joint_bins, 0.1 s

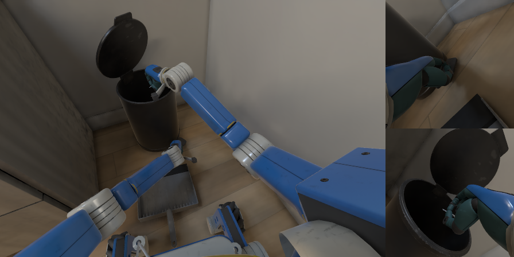R joints 43 13 -20 80 19 -50 10, 747 -14 357, 42 19 -89, 81 36 46, 0, tips 17 39 106, 19 51 108, 7 44 66. L joints 40 -1 -58 43 -6 -40 68, 603 -71 18, 9 -2 -100, -99 14 -9, 0, tips 33 -78 94, 29 -108 122, 5 -41 64. Torso joints 9. Base. Head -15 50. Camera 124 -20 796, 62 -17 -77, -26 -97 0

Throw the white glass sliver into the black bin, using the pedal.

128 128 128 128 128 128 128 0 128 126 128 128 130 128 128 128 128 128 128 128 128 128 128 128 0 128 128 128 128 128 128 128 128 128 128 128 128 128 128 128
